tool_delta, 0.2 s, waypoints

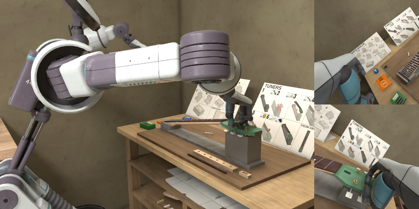R 321 397 1253, 6 100 3, 91 -7 41, 0, tips 24 44 133, 31 71 136, 9 54 86. L -82 215 1880, 1 100 0, -94 0 -35, 42, tips 22 -16 147, 21 -101 148, 9 -55 93. Base. Camera 566, -1 23 97, 100 4 0

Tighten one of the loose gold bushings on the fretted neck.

R502499500500498519501t502516492i499484491m500500496 L500500500t499499500i500500500m500500499 B500500500
